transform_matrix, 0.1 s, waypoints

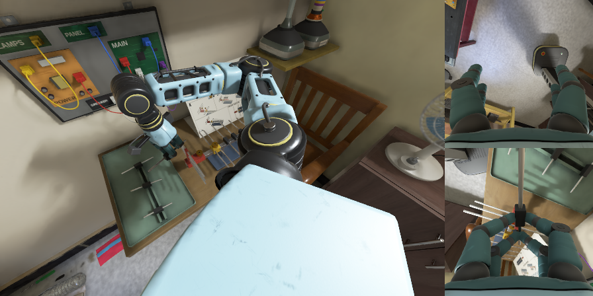R 356 -285 1014, -3 -16 -99, 99 -15 0, 9, tips 19 -10 129, 19 15 130, -19 5 131, -19 -4 131. L 304 440 1112, 0 0 -100, 0 -100 0, 112, tips 19 66 131, 19 -66 131, -19 -66 131, -19 66 131. Base. Head -66 52. Camera 83 -68 1416, 25 -56 -79, -91 -41 0
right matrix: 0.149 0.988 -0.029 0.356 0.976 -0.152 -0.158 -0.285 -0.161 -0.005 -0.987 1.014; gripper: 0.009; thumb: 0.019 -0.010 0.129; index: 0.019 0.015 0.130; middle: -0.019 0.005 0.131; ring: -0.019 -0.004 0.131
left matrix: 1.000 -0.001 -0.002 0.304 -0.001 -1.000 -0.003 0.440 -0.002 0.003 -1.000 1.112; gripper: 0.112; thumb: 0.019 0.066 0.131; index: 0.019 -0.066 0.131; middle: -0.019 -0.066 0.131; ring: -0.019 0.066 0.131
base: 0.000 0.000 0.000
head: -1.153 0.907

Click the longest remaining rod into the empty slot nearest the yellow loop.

right matrix: -0.151 0.988 0.019 0.308 0.976 0.152 -0.155 -0.382 -0.156 -0.005 -0.988 1.036; gripper: 0.000; thumb: 0.019 0.016 0.113; index: 0.019 -0.026 0.100; middle: -0.019 -0.035 0.094; ring: -0.019 0.036 0.094
left matrix: 1.000 -0.001 0.000 0.304 -0.001 -1.000 -0.001 0.440 0.000 0.001 -1.000 1.112
head: -1.145 0.907
